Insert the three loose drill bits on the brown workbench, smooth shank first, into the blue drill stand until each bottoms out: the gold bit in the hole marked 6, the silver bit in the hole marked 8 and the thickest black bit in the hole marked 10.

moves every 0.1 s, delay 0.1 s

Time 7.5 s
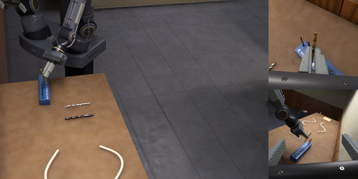C537 R363719691558507419427460444110e340676806 L410769617460559430419513557005e455669696

L495507500495499513500e511514470
L498511500496500510500e507514471
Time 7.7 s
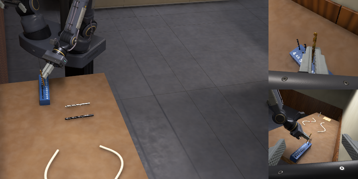C537 R363719691558507419427460444110e340676806 L408770617455551427417506555005e457672690

L499511501497500506500e503513476
L500508501e502508485
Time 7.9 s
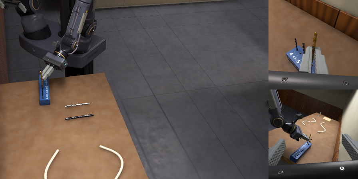C537 R363719691558507419427460444110e340676806 L408772617451545425416501555005e458675684

R500499501 L500504501e501504493
hold
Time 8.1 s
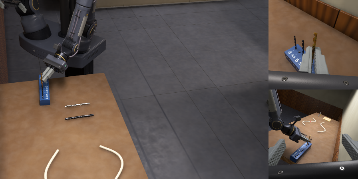C537 R363719691558507419427460444110e340676806 L408774617451543424416500555005e459677680

hold
L501499500
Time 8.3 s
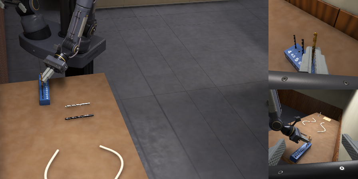C537 R363719691558507419427460444110e340676806 L407775617451543424416500555005e459677679

hold
hold
